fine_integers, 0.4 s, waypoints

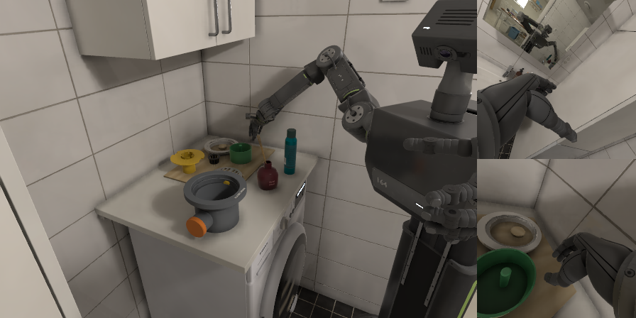R 187 -740 995, 19 -12 -98, -24 -97 7, 32, tips 12 17 104, 18 62 105, 3 61 105, -10 62 102, -23 64 92. L 454 250 1393, 78 -62 -12, -61 -79 9, 81, tips 13 10 103, 18 -89 104, 3 -89 105, -11 -90 102, -24 -88 86. Base. Camera 704 413 1538, -32 -83 -46, -93 38 -3
18731,-74042,99493,30119,-3594,3048,3199,1246,1706,10441,1764,6192,10525,339,6138,10545,-1044,6210,10233,-2320,6386,9182,45354,24975,139308,19588,-5870,16822,8060,1263,1028,10332,1776,-8899,10427,333,-8948,10526,-1057,-9014,10208,-2365,-8788,8574,0,0,0

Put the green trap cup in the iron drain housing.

25081,-71594,99627,30130,-3514,3051,3178,1277,1723,10438,1761,6192,10541,340,6190,10519,-1046,6199,10233,-2272,6375,9175,45441,25070,139263,19581,-5865,16824,8060,1263,1028,10332,1776,-8898,10428,333,-8947,10526,-1057,-9014,10208,-2365,-8788,8574,40,-15,0
